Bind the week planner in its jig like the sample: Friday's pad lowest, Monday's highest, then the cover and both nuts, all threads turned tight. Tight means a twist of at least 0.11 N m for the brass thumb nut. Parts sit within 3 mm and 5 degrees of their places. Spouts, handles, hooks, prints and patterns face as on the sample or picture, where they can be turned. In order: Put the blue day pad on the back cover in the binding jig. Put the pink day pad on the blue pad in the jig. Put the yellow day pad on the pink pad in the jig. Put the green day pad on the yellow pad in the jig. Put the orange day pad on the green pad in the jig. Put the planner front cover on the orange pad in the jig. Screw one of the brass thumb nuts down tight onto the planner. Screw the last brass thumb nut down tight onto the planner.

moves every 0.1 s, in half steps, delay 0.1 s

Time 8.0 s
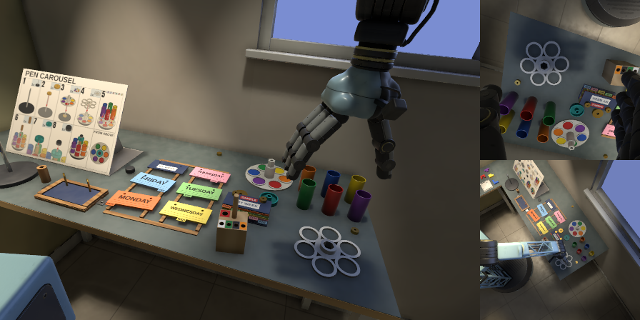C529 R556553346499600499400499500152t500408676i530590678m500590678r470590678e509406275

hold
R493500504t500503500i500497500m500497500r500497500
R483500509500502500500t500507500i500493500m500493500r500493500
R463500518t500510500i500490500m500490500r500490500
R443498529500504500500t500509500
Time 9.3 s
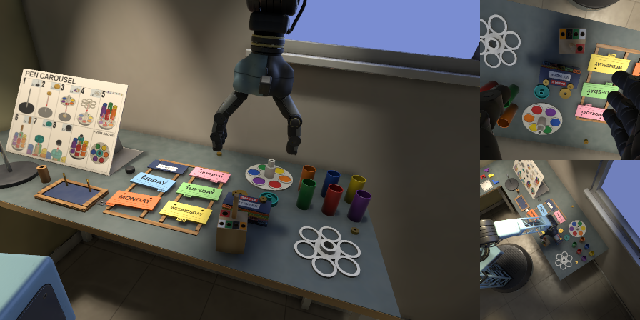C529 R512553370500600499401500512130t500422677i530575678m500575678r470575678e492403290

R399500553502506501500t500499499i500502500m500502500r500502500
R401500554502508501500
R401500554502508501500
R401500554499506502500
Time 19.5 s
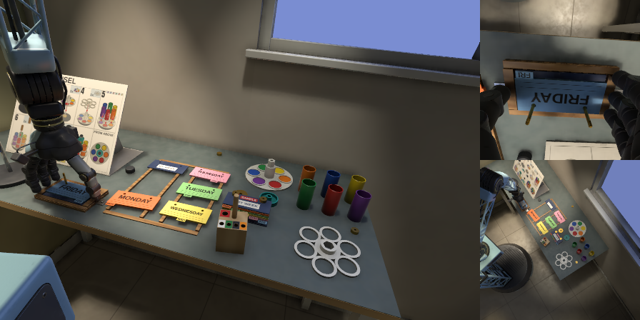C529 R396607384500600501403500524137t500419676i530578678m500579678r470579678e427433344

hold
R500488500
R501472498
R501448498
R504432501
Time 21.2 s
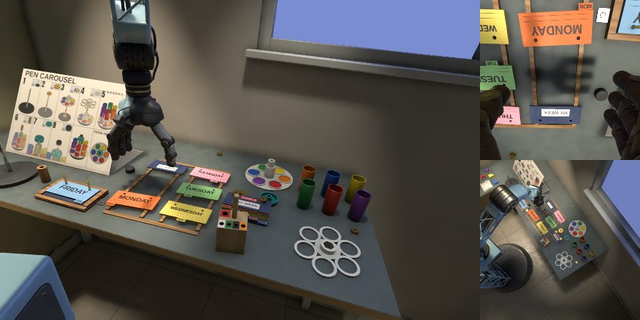C529 R449588406499600501403499525137t500419676i530579678m500579678r470579678e469427337

R604500543
R606500544499500498500
R606500544
R602502543e562534502
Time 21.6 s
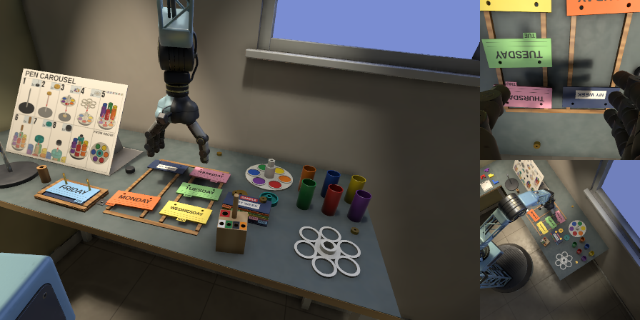C529 R474588416500600500403500524137t500419676i530579678m500579678r470579678e482433338

R596516537e558540507
R580532532
R554546522
R530552513
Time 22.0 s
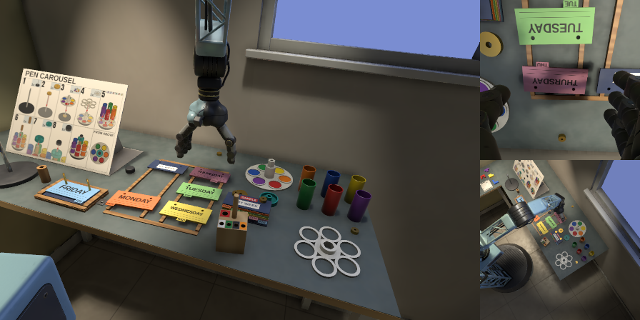C529 R488594422500600499403500525137t500419676i530579678m500579678r470579678e493442341

R511548505
R501536502
R498520499
R499508498
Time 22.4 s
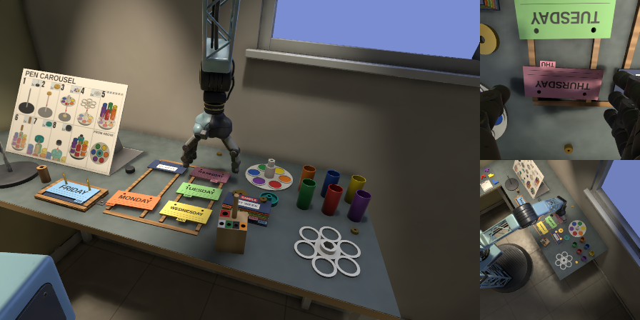C529 R490602423500600500403500525137t500419676i530579678m500579678r470579678e494448344

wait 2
R500500500
hold
R500502500
R498508499
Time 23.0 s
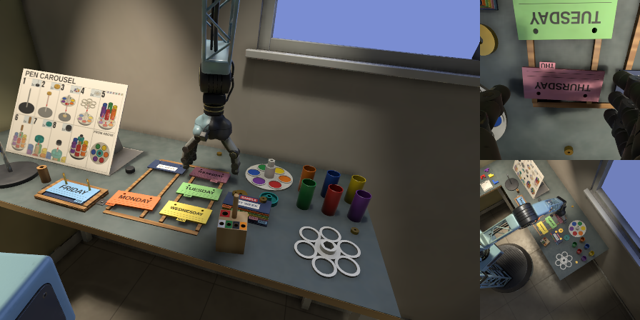C529 R490603423500600500403500525137t500419676i530579678m500579678r470579678e494448344

R498516499499502502500
R498526499
R498530499
R498528499
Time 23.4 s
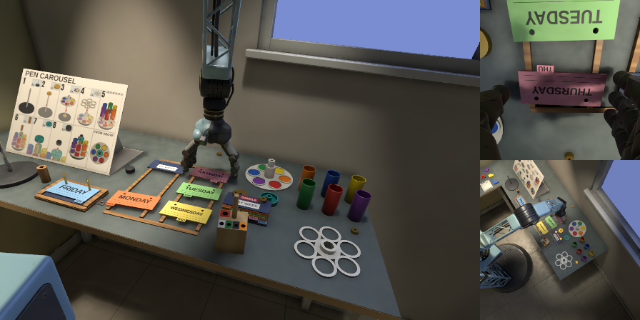C529 R490608422499600500403499526137t500419676i530579678m500579678r470579678e494451346

R499522502
R502512501
R500506500
hold
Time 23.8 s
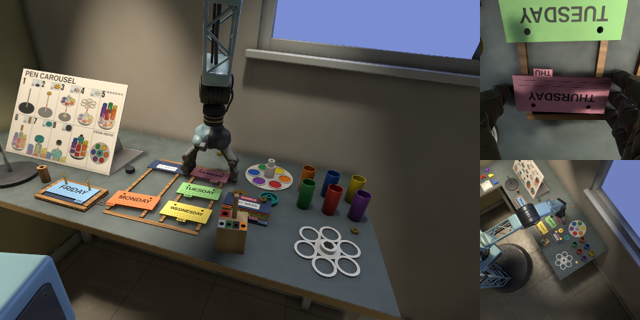C529 R489611422499600500403499525137t500419676i530579678m500579678r470579678e495453347

hold
hold
Rt500502500i500498500m500498500r500498500
Rt500505500i500494500m500495500r500495500
Rt500505500m500495500r500495500
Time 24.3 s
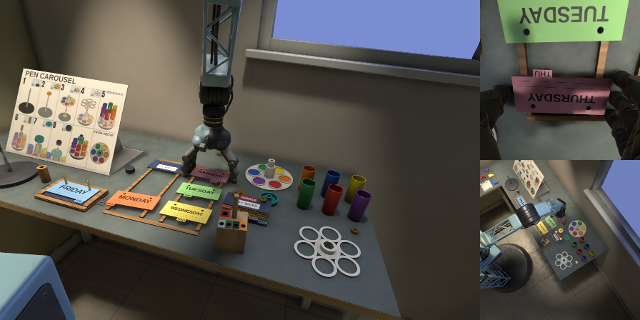C529 R489611423499600500403499525133t500421676i530576678m500577678r470577678e494453347

Ri500494500m500495500r500495500
Rt500499500i500495500m500495500r500495500
Rt500500501i500499500m500499500r500499500
Rt500505502i500499501m500499501r500499501
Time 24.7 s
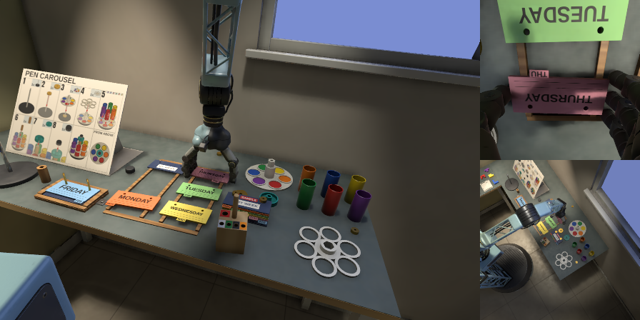C529 R489611423499600500403499525129t500421676i530572678m500573678r470572678e494453347

Rt500508502i500499501
R500498500i500498501m500497501r500497501
R500492500t500508500i500495500m500495500r500495500
R500484500
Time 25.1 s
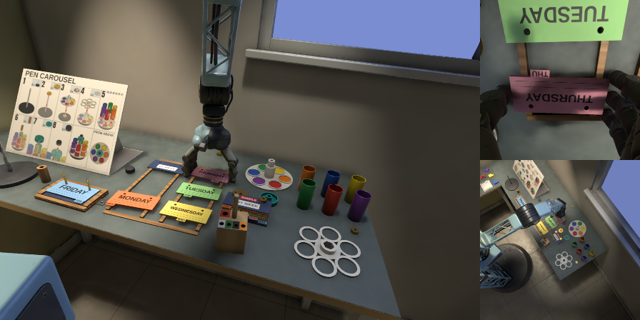C529 R489610423499600500403499525126t500423677i530573678m500573678r470573678e494453347

R500470500
R500456500
R498436499m500496501
R493422496
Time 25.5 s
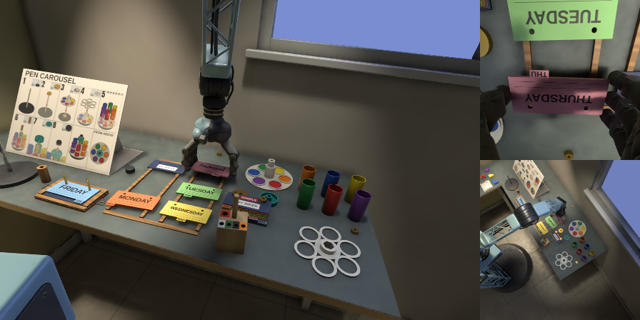C529 R489601423499600500403499525126t500423676i530572678m500572678r470572678e494447344

R477428487
R456446479
R429472466
R410490459
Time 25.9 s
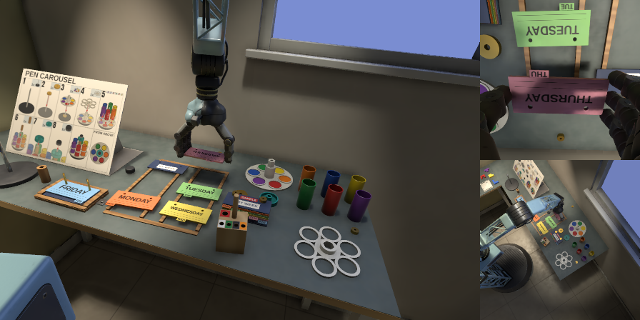C529 R480589418499600500403499525126t500423676i530572678m500572678r470572678e488436338

R400500456
R400500458
R397500459
R396500463499500502500
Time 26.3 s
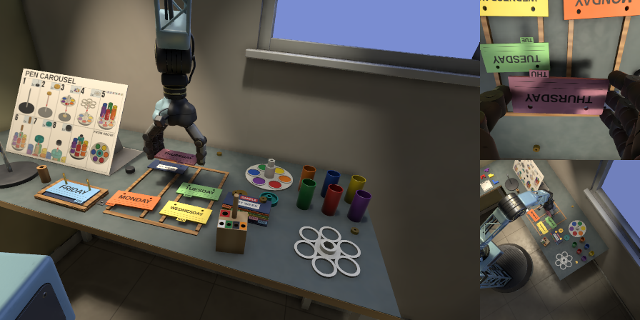C529 R459589409500600500403500525126t500423676i530572678m500572678r470572678e476430338

R395500469
R393500473
R391500474
R392498478
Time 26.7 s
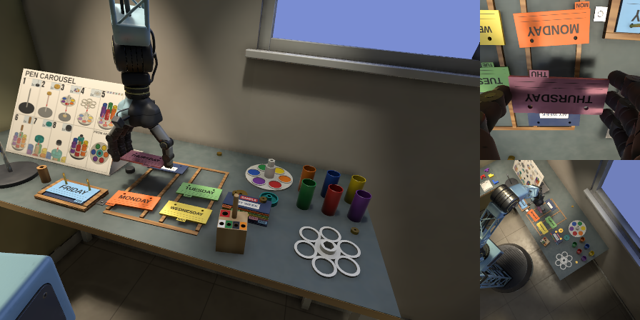C529 R436590403499600500403499526126t500423676i530572678m500572678r470572678e462427339

R392498483
R394500485
R398502491
R408502494499500502500
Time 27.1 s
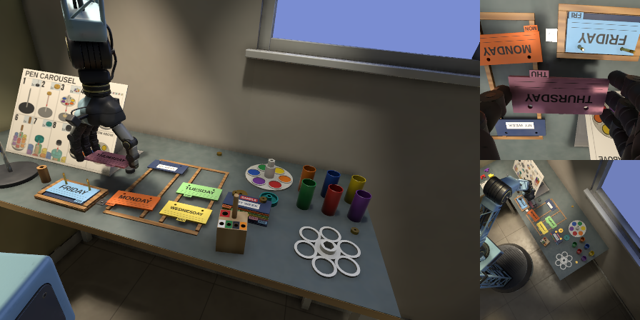C529 R413590400500600500403500526126t500423676i530572678m500572678r470572678e447426340

R425510494
R442520498
R465526500
R484526499
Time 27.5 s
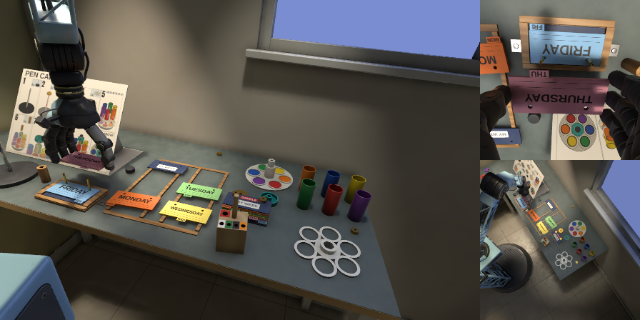C529 R401593399499600500403499526126t500423676i530572678m500572678r470572678e439430343

R494516498
R498508499
hold
hold
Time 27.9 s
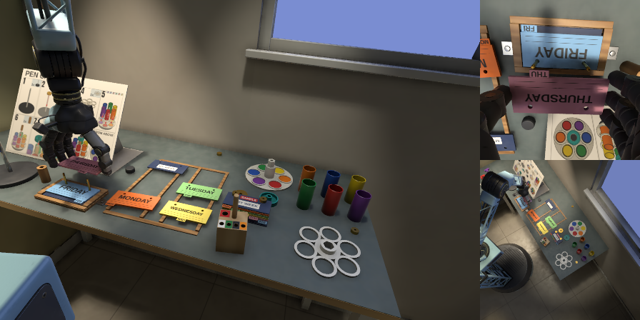C529 R400596399499600500403499526126t500423676i530572678m500572678r470572678e438431344

hold
R497500489
R493502475
R488504457
R486504448
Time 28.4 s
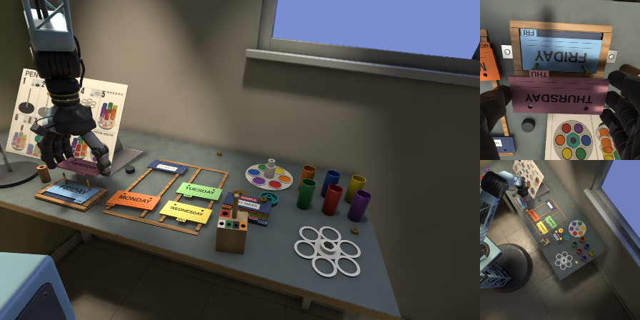C529 R399596395499600500403499526126t500423676i530572678m500572678r470572678e436430343

R486508454501500498500
R489510466501502498500
R493514481
R500516494
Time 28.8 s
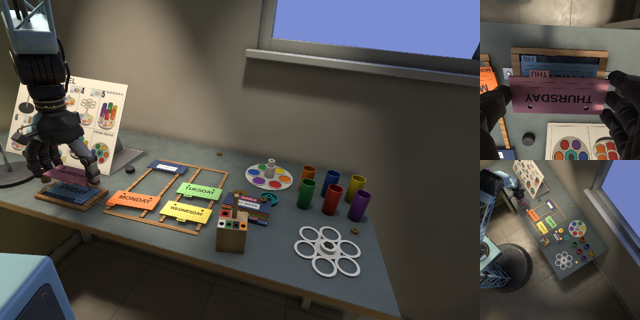C529 R396598387500600500404499526126t500423676i530572678m500572678r470572678e431428341

R500522500
R500528500
R500530500
R500528500
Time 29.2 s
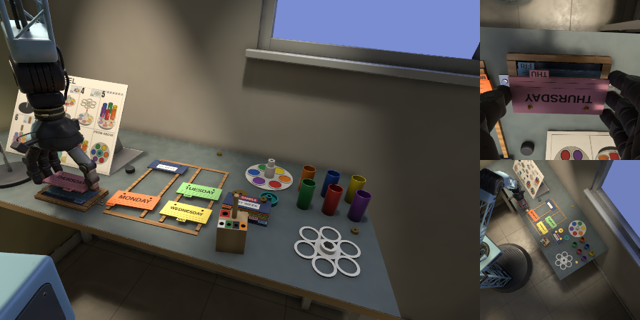C529 R396603386500600500404500526126t500423676i530572678m500572678r470572678e429432344

R500520500
R500508500
hold
hold
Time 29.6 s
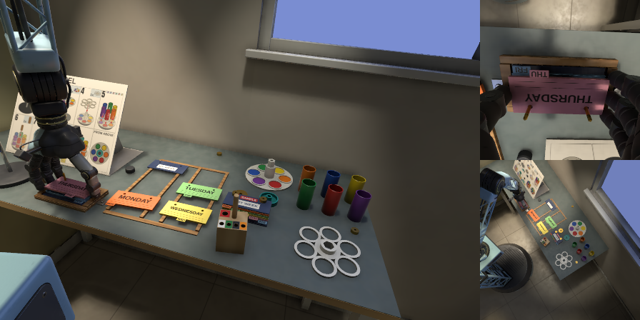C529 R396607387500600500404500526126t500423676i530572678m500572678r470572678e428434345

Rt500504501i500498500m500498500r500498500
Rt500501500i500500501m500500501r500500501
Rt500499500i500501500m500501500r500501500
Rt500499500
Rt500499500i500501500m500501500r500501500
Rt500499500
Rt500495500i500505500m500505500r500505500
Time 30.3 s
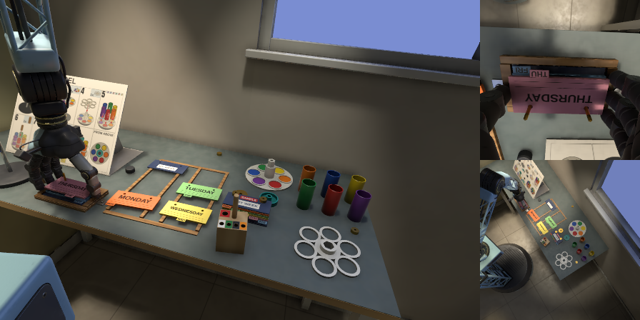C529 R396607386500600500404500526130t500421675i530574678m500574678r470574678e428434345

Rt500496500i500506500r500505500
Rt500498500
Ri500502500
hold
